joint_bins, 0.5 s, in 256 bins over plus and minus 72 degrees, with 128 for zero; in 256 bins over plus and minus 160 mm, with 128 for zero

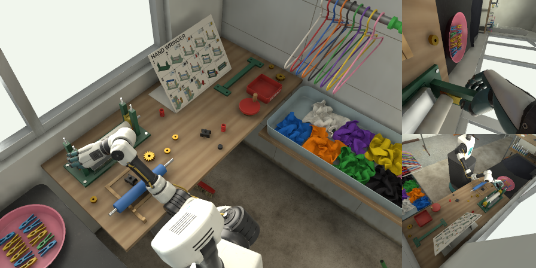R joints 55 13 93 43 -78 -89, 729 -236 129, 83 -13 -55, 16 99 1, 35, tips 21 28 124, 23 76 127, 4 80 125, -13 80 122, -27 83 109. Torso joints 194. Base. Camera -39 252 1255, 29 -55 -78, -89 -46 0

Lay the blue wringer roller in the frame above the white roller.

115 128 155 114 123 168 119 125 123 128 127 125 127 128 122 128 128 122 128 128 122 128 128 128 128 128
